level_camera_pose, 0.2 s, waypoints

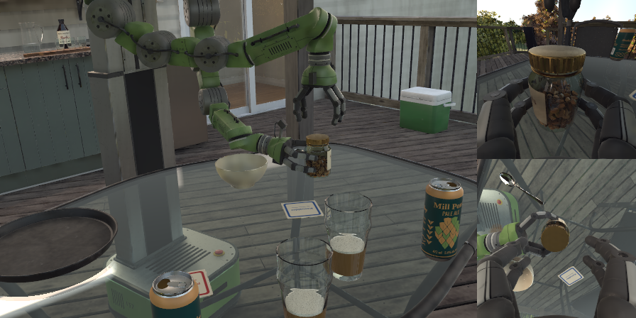R 211 344 1302, 0 100 0, 83 0 -55, 90, tips 18 -53 147, 18 53 147, -18 53 147, -18 -53 147. L 205 469 1303, 88 17 -44, -45 0 -89, 66, tips 18 41 146, 18 -41 146, -18 -42 146, -18 41 146. Camera 518, -2 33 94, 100 5 0
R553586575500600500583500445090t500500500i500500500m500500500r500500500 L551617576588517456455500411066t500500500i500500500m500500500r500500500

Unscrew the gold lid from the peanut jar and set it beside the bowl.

R552586575500600500584500445090i500500501m500500501r500500501 L551617576588517456455500411051t500466490i500547485m500547484r500455485
